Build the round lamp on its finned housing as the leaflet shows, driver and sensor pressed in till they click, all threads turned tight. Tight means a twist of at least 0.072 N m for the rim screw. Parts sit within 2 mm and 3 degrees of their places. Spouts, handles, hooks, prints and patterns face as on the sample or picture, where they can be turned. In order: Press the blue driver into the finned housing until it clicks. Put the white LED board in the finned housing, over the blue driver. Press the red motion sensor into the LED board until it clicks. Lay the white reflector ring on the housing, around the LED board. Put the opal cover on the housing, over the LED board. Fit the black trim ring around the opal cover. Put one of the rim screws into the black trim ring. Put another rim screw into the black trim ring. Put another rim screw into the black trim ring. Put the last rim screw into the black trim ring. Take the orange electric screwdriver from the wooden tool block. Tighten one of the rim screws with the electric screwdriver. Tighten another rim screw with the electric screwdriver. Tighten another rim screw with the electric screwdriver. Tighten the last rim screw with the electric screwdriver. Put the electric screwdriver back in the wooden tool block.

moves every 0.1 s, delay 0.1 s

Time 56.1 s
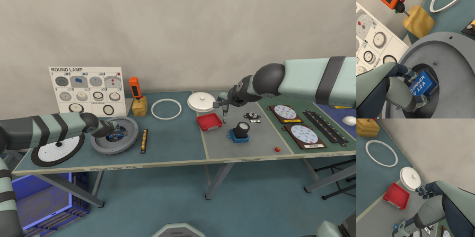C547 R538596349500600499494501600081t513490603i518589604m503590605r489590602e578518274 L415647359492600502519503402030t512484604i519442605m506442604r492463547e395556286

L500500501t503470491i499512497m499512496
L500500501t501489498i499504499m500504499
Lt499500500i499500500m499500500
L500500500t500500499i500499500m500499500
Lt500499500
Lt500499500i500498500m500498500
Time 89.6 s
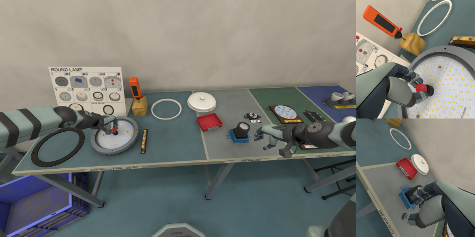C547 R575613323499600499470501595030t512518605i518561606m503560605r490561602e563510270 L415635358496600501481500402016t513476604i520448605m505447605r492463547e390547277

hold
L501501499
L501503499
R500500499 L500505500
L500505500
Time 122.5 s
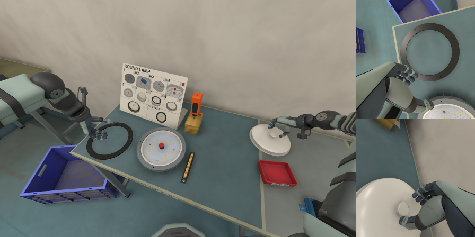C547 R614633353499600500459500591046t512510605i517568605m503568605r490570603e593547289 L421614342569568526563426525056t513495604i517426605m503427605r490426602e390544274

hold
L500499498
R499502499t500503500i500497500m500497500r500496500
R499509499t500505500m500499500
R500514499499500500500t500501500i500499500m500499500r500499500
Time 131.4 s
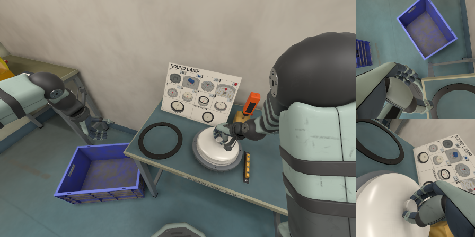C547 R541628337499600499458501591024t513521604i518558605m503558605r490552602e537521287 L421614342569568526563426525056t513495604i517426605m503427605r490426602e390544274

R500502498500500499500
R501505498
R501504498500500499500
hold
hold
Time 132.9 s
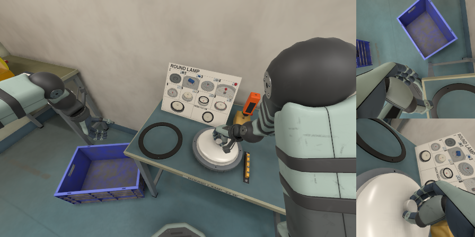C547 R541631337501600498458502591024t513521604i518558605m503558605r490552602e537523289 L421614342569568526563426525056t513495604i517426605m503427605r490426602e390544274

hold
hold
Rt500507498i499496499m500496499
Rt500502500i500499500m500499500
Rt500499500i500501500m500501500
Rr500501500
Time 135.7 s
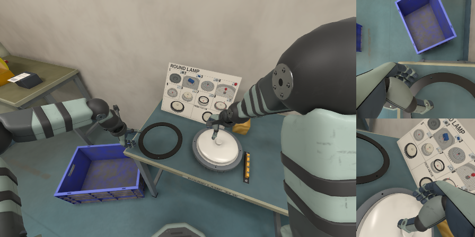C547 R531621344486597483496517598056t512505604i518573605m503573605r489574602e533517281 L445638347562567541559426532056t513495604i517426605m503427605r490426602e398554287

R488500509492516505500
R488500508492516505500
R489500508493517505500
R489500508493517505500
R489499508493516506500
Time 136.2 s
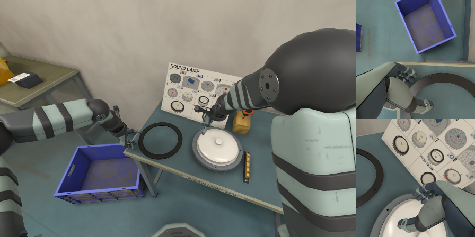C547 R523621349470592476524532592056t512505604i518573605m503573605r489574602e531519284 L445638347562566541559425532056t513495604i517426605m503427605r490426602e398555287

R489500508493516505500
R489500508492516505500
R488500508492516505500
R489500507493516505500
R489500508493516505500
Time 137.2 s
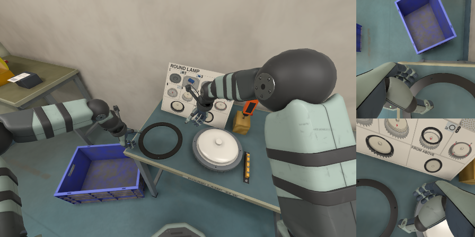C547 R509621358439577480561562550056t512505604i518573605m503573605r489574602e536527293 L445638347562567541559425532056t513495604i517426605m503427605r490426602e398555287

R489503507492516505500
R489504507493516505500
R489506507493516505500
R489510506494514505500
R489515506495512504500
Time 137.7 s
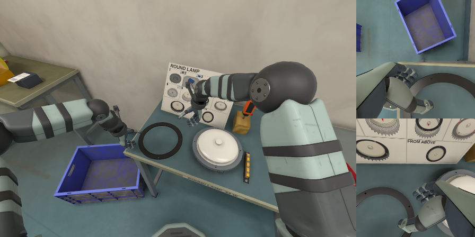C547 R502624363428568490566572521056t512505604i518573605m503573605r489574602e539534299 L445638347562567541559425532056t513495604i517426605m503427605r490426602e398555287

R490523506497507502500
R492528505
R496525502
R499518500
R501510498
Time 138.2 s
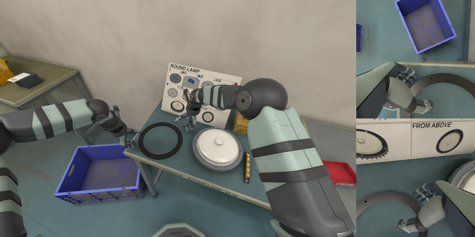C547 R498636366425566494565575512056t512505604i518573605m503573605r489574602e538545305 L445638347562567541559425532056t513495604i517426605m503427605r490426602e398555287

hold
hold
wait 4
L502499499
hold
hold
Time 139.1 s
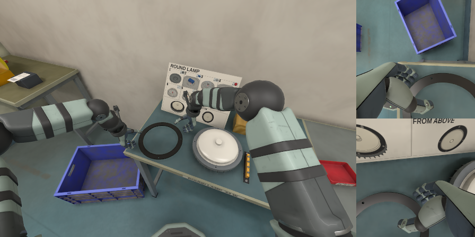C547 R498638366425566494565575513056t512505604i518573605m503573605r489574602e538547305 L445638347562567541559425532056t513495604i517426605m503427605r490426602e398555287

hold
R500501499 L501501499
R500502499 L501502499
R499504498 L502504499
R499505498499500500500 L502505499
R499506498 L502506499
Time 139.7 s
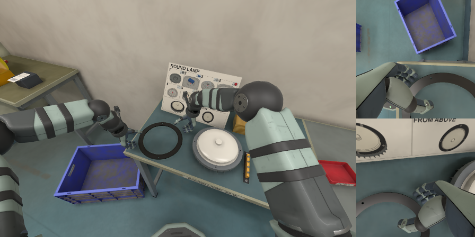C547 R497639366425566494565575513056t512505604i518573605m503573605r489574602e537547306 L445639347562566541559425532056t513495604i517426605m503427605r490426602e398555288

R499506499 L502506500501501501500
R499505499 L502505500
R500503498 L502503499
R499502497 L503502499
R498502497 L504502499
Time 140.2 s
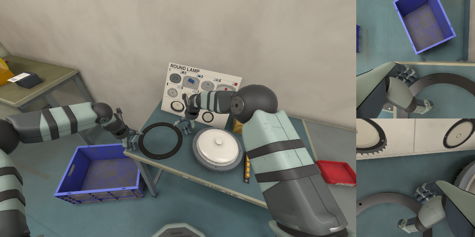C547 R496642365425566493565575512056t512505604i518573605m503573605r489574602e537550306 L446642347562567541559426531056t513495604i517426605m503427605r490426602e399557289

R498501498 L504501500
R498500498 L504500500
R498500498 L504500500
R497501498 L504500501m500500501
Rm500499500
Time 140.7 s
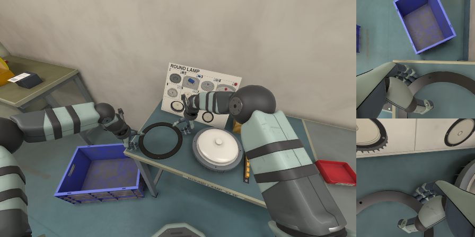C547 R495643365425566493565575512056t512505604i518573605m503574605r489574602e536550307 L447643348562567541560426531056t513495604i517426605m504426605r490426602e400557290

R498501498
hold
Lm499503500
R498500498
R498498498m500498500 L503498500
R498494498 L504494500
R499489498m500496500 L504488500m499504500
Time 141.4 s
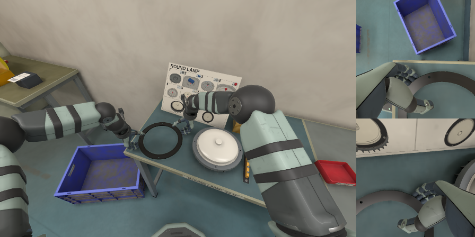C547 R495642365426567493566574512057t512505604i518573605m503575605r489574602e536550307 L447643348561568541560426531057t513495604i517426605m503425605r490426602e401557290

R499483497 L503482499
R500477497m500494500 L504476498m500506500
R504473496r500499501 L508473498
R514473493499500501500m500493500 L519473496m500507500
R525476491m500492500 L530475493
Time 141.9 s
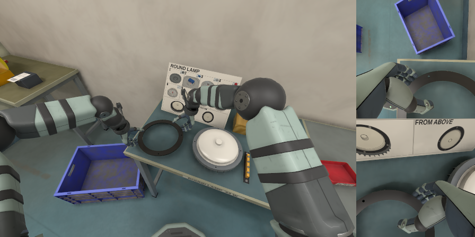C547 R496633365426567493566574512058t512505604i518573605m504577605r490575602e537543304 L449633347562567541560426531057t513495604i517426605m503424605r490426602e401552288

R532480489500500501500 L537479492m500508500
R535482487m500491499 L539481491500501499500r499500500
R534483487500501501500r500499500e517482489 L539483490m500509500
R532484488 L537484491
R526487489m499491499 L532486492m500510499
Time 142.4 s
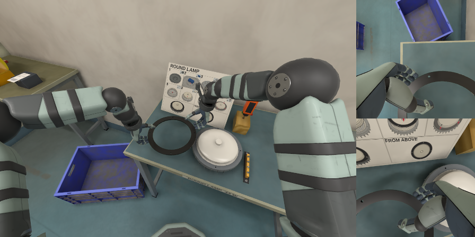C547 R511624360426567494566574511057t512505604i518573605m504576605r490574603e546532298 L463624344562568540560427531057t513495604i517426605m503424606r489426602e409545290

R521489491 L527488494r501500500e514498506
R514492493r500499499 L521491495501501498500
R508494495 L515494497m500510499
R503496496m499491500 L509496498
R502498498m500502501r500501500 Lm500497500
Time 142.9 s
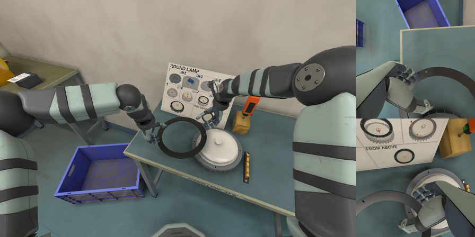C547 R523618357426566494566575511054t512505604i518573605m503569604r490573602e552526294 L477618340563567540560426529053t513495604i517426605m504432605r490426602e415543293

Rm500506501 L500499499500500500500m500493501
L500499499
Rm500504500
hold
hold
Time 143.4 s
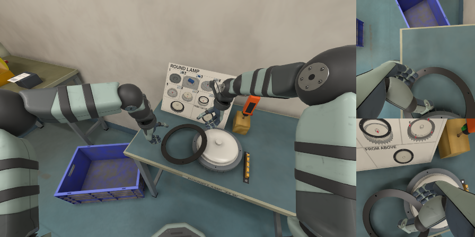C547 R524618356425566494565575511056t512505604i518573605m503573605r490574602e553526293 L478618340563567540560426530056t513495604i517426605m504427606r490426602e416543293

hold
hold
hold
hold
hold
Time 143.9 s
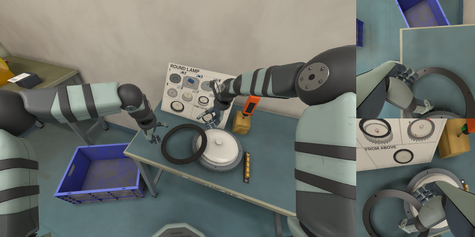C547 R524618356425566494565575511056t512505604i518573605m503573605r490574602e553526293 L478618340563567540560426530056t513495604i517426605m504427606r490426602e416543293

hold
hold
hold
hold
hold
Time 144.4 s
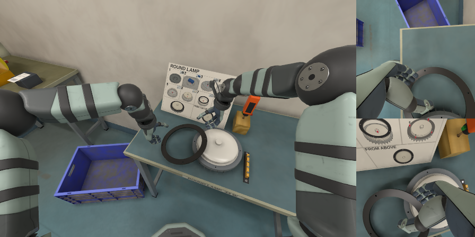C547 R524618356425566494565575511056t512505604i518573605m503573605r490574602e553526293 L478618340563567540560426530056t513495604i517426605m504427606r490426602e416543293

R499501499500500498500 L498506497500499497500
R499503499501500495500 L496515495501499494500
R497506499501499491500 L492524494501499491500
R495507498502498488500 L489531492501498489500
R495508498502498487500 L489534491502497488500
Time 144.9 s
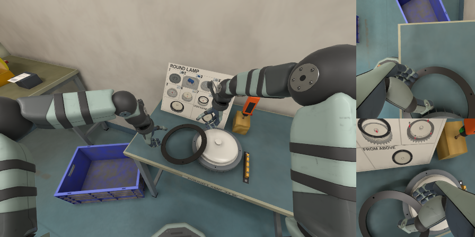C547 R524620356430571494571570512056t512505604i518573605m503573605r490574602e548526294 L476624339567561541554421530056t513495604i517426605m504427606r490426602e409548292

R496508498502498488500 L491533491502498488500
R497507498501498491500 L493526493501499490500
R499504498501499494500 L496518495501499493500
R501502499501500496500 L498509496
R501500499 L500502498
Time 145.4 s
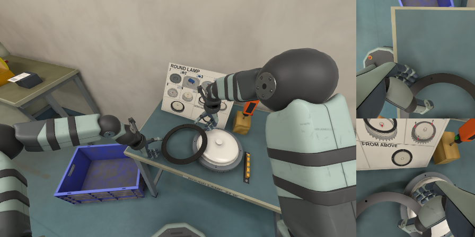C547 R523624356445584494582555516056t512505604i518573605m503573605r490574602e537527293 L473639336576546545536412530056t513495604i517426605m504427606r490426602e397562289

L501499499500500500500
hold
hold
R500500499 L502500500
R500501498 L503501500
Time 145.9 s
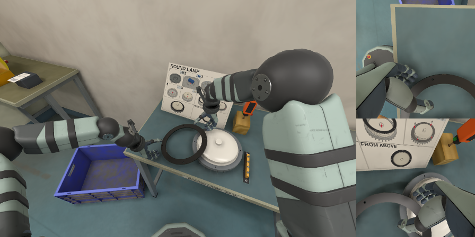C547 R522624356447584494583554516056t512505604i518573605m503573605r490574602e535527293 L472640335577546545535411530056t513495604i517426605m504427606r490426602e396563288

R501503498 L503502500
R501504498 L503502499
R500504498499500501500 L504502499
R500503498 L504502500
R500502498 L503502500
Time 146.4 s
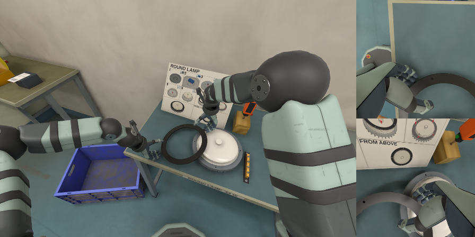C547 R522626356446584494583554516056t512505604i518573605m503573605r490574602e536528294 L474641336577546545535411530056t513495604i517426605m504427606r490426602e397563289

R500502498 L503501499
R500502498 L503501499
R499502499 L504502500m499498500
R498502499 L505501500
R498501498 L505501500
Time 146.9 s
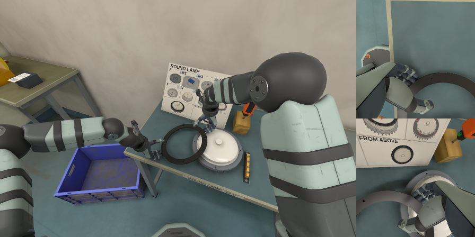C547 R522628355446584493582554516056t512505604i518573605m503574605r490574602e536529295 L475642336576546545536411530055t513495604i517426605m504429605r490426602e399564291

R498501498 L506501500500500499500m499496500
R498501498 L506501501
R498502498m500498500 L506501501
Lm499497500
Rm501497500
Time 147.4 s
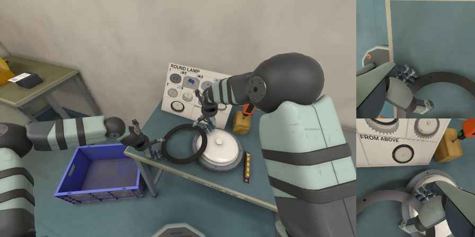C547 R521628355446584494583554516057t512505604i518573605m503576605r490575602e535529295 L475641337576547545536412530056t513495604i517426605m504427605r490426602e400563292

Rm500496500r500499501
Rm500496500 L505501499500500500500
R500500499r500498501 L506501499499501506500m499498501
R501500499m500495500 L507501499499501512500
R502500499r499498500 L507501499498501515500
L506501498498502515500
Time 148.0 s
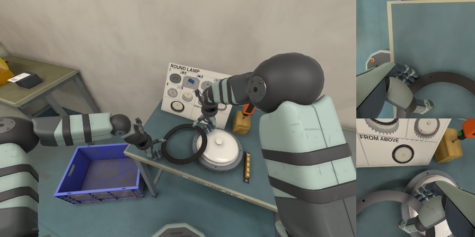C547 R521628355446584494583554516057t512505604i518573605m503574605r490575602e535529295 L476642337573553543543415531056t513495604i517426605m504426605r490426602e406560294

R500499498 L505501498499501510500
hold
Rm500499500r500501500 L502500500
R498500498 L502500500
R498500498m500500501r501501500 L504499500
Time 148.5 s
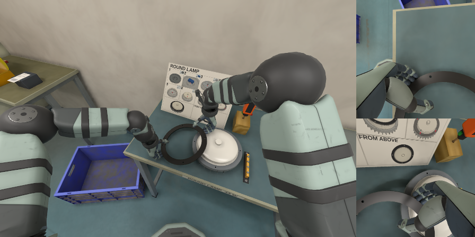C547 R521628355446584494582554516055t512505604i518573605m504572605r489573602e535529294 L477643336563566541558425532057t513495604i517426605m503425605r490425602e415556298

R498501498 L504499501r499501500
Lm499501500
L503500500m500502500
Lm500503500r500503500
Rr500499500
Rm499498499 L503499500m500504501
R498498499m499497499r500498499 L503497500r500503500
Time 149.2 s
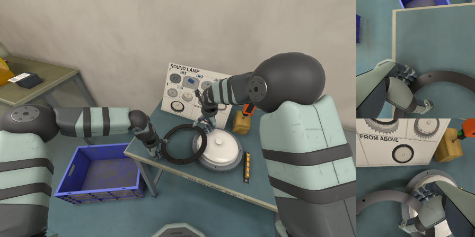C547 R521628355446584494583554516057t512505604i518573605m504574606r490575602e535529295 L478642337563567540558425532057t513495604i517426605m503424605r489425602e416556298

R498495498 L504494500e499502500
R499492497500500501500 L503489501m500505500
R500490496501501502500 L502485501501501499500r500504500
R501485496501502504500r500498501 L502479501502502499500m500507499
R503482495501502505500 L503475501502502500500
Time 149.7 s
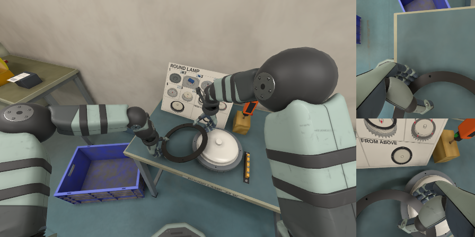C547 R521624354445583495582555516057t512505604i518573605m503575605r490575601e536527292 L478638337563566540559425531058t513495604i517426605m503424606r489425602e416555297

R510484493501503505500m500495500 L509474501502503500500
R517487492501503505500r499497500 L517477501502503499500m501507499r500504501
R525494492501503506500 L525483501502503499500
R531500491501504506500 L531489500503504500500
R534504489501504506500m500494500r500496500 L534492499503504500500
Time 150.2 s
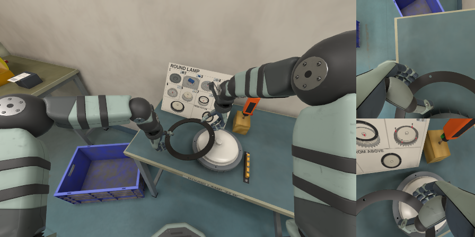C547 R531617352438578500578562512057t512505604i518573605m503575605r489575602e545521288 L485628337565566538561425526057t513495604i517426605m504426605r489426602e419548296

R534505489501504507500m500494501 L534492499502504499500
R533505489501504507500e527501498 L533492499502504499500
R532504489501504506500 L533492499502504499500m499507500
R531504489501504506500m500494500r500496501 L533493499502504499500r500504500
R531505489501504507500 L534493498502504499500
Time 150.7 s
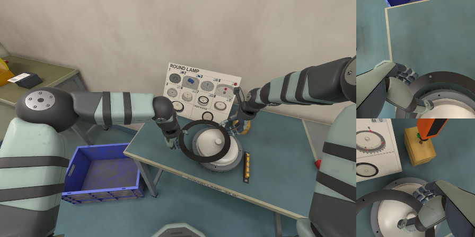C547 R548619348431572507573568508057t512505604i518573605m503574606r489574602e559519285 L499625337566566536564425520056t513495604i517426605m504426605r489426603e432546299

R530505489501504506500r501497501 L533493498502504499500
R527505490501504506500 L531493499502503499500r500503499
R520506492501503505500 L525498499502503499500
R512508494501502503500r500496500 L518503498
R504510497 L511506499
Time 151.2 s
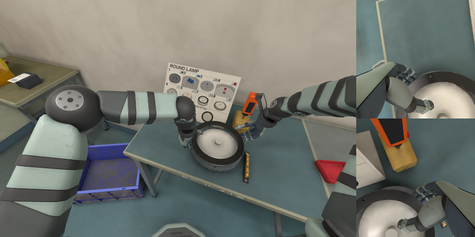C547 R564622344425565514566575505057t512505604i518573605m504574606r490574603e572521282 L514624336567566533566426513056t513495604i517426605m503427605r490427602e445545299

R499509498m500494499 L506507499
R496505499r500497499 L503504499
Lr500502501
R496499498
Rm499494500 Lm500505500r500502501
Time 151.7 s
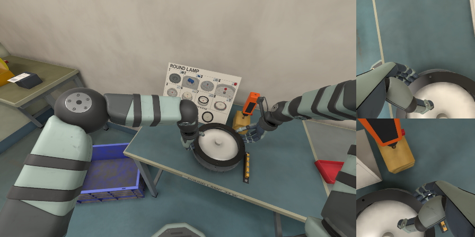C547 R566626343425565514566575505056t512505604i518573605m504573605r490573602e575523283 L516626336568566533566426513056t513495604i517426605m503427605r490426602e448547299

Lr500502500
Lr500502500
Rr499498501
L503499499
R495502499499499502500m500495500 L502501499
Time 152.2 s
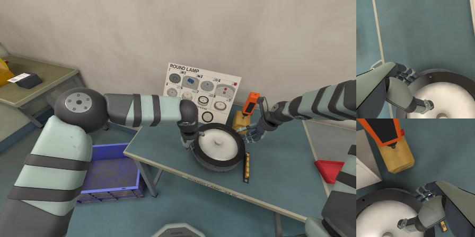C547 R566626343425565514566575505056t512505604i518573605m503573605r489574602e575523283 L516626336568566533566426513056t513495604i517426605m503426605r490426602e448547299

R494506499r500498500 L501504498500500499500
R494509499 L501507498r500502500
R494510499 L502509499
R495509499 L503509499
R496508498 L503508498500500498500
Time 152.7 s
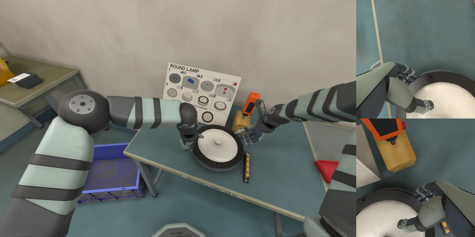C547 R566630343425564513565576505056t512505604i518573605m503574605r489574602e575526285 L515630336567566533566426513056t513495604i517426605m503426605r490426602e448549300

R496506498 L502505498
R497502498r501498500 L501501499
hold
hold
hold
